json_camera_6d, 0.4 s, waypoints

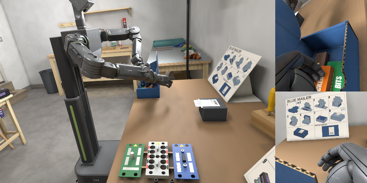R 172 -58 1105, 26 30 92, 96 0 -28, 45, tips 13 11 105, 18 68 105, 4 68 105, -10 68 102, -23 70 92. L 52 -47 1291, 8 91 40, -57 -29 77, 39, tips 13 -13 104, 18 -64 105, 3 -65 105, -11 -67 102, -23 -68 92. Base. Camera 1360, -10 -92 -38
{"right": {"position": [0.172, -0.058, 1.105], "rotation": [0.085, -0.955, 0.285, 0.961, 0.003, -0.276], "gripper": 0.045, "thumb": [0.013, 0.011, 0.105], "index": [0.018, 0.068, 0.105], "middle": [0.004, 0.068, 0.105], "ring": [-0.010, 0.068, 0.102], "little": [-0.023, 0.070, 0.092]}, "left": {"position": [0.052, -0.047, 1.291], "rotation": [-0.819, 0.290, -0.495, -0.568, -0.290, 0.770], "gripper": 0.039, "thumb": [0.013, -0.013, 0.104], "index": [0.018, -0.064, 0.105], "middle": [0.003, -0.065, 0.105], "ring": [-0.011, -0.067, 0.102], "little": [-0.023, -0.068, 0.092]}, "base": [0.000, 0.000, 0.000]}

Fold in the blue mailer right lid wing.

{"right": {"position": [0.128, -0.055, 1.122], "rotation": [0.082, -0.955, 0.285, 0.962, 0.002, -0.273], "gripper": 0.046, "thumb": [0.013, 0.011, 0.105], "index": [0.018, 0.068, 0.105], "middle": [0.004, 0.068, 0.105], "ring": [-0.010, 0.068, 0.102], "little": [-0.023, 0.070, 0.092]}, "left": {"position": [0.052, -0.041, 1.296], "rotation": [-0.817, 0.291, -0.498, -0.573, -0.308, 0.760], "gripper": 0.044, "thumb": [0.013, -0.013, 0.104], "index": [0.018, -0.071, 0.106], "middle": [0.003, -0.068, 0.107], "ring": [-0.011, -0.066, 0.102], "little": [-0.023, -0.068, 0.092]}, "base": [0.000, 0.000, 0.000]}
